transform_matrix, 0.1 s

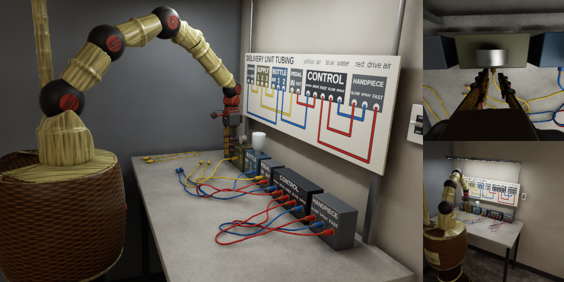R 690 251 88, 1 0 -100, 1 -100 0, 24. Base. Camera 128 -1084 516, 32 91 -26, 94 -33 2
matrix: 1.000 0.006 0.007 0.690 0.006 -1.000 0.004 0.251 0.007 -0.004 -1.000 0.088; gripper: 0.024
base: 0.000 0.000 0.000

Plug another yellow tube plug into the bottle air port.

matrix: 0.998 0.058 0.007 0.673 0.058 -0.998 0.004 0.261 0.007 -0.003 -1.000 0.104
